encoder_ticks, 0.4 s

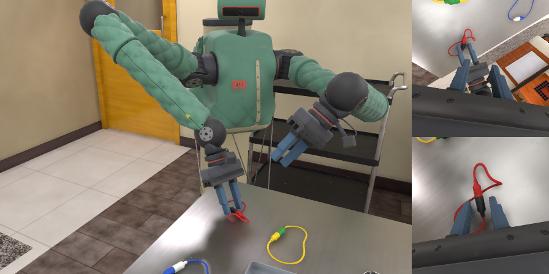R joints -48 135 27 110 88 -29 40, 822 -332 18, 46 16 -88, 34 -94 0, 31. L joints 83 4 -63 63 101 -82 69, 901 -244 187, -16 -63 -76, 26 -77 58, 36. Torso joints 498. Camera 1547 -630 536, -89 27 -37, 29 96 0
1503,3584,2356,3299,3047,1716,2503,31,2996,2097,1327,2759,3197,1113,2829,36,498

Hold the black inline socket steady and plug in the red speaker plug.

1519,3578,2356,3307,3061,1705,2492,32,2996,2097,1327,2761,3197,1114,2830,36,498
